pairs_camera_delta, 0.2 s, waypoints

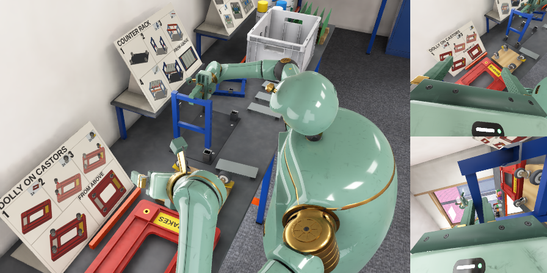R -47 -140 1401, -43 59 -69, -1 76 65, 18. L -97 91 840, -42 -6 90, 90 9 43, 110. Base. Camera 1074, 1 -76 -64

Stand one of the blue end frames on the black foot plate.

R: position x=+0 y=+1 z=+0 rotation rx=+0.0 ry=-0.1 rz=+0.0 grip=-18 | L: position x=+0 y=+0 z=+0 | base forward=+0 left=+0 turn_left=+0.0
